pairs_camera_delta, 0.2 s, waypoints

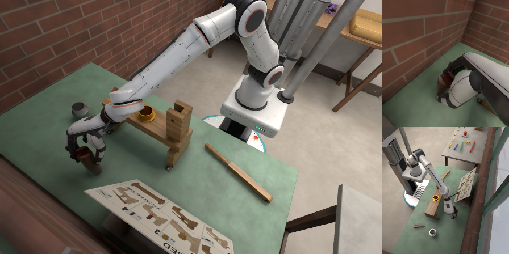R -369 111 674, -20 83 52, -96 -27 7, 39, tips 21 35 176, 34 95 178, 9 96 177, -14 57 87, -30 57 78. Base. Camera 757, 11 -59 -80

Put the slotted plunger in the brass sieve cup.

position x=+12 y=-27 z=-20 rotation rx=+0.2 ry=+3.0 rz=+3.2 grip=-15 thumb thumb_x=+2 thumb_y=+29 thumb_z=-8 index index_x=-2 index_y=-16 index_z=-4 middle middle_x=+0 middle_y=-14 middle_z=-5 ring ring_x=+0 ring_y=+1 ring_z=-4 little little_x=+0 little_y=+1 little_z=-3 | base forward=+0 left=+0 turn_left=+0.0
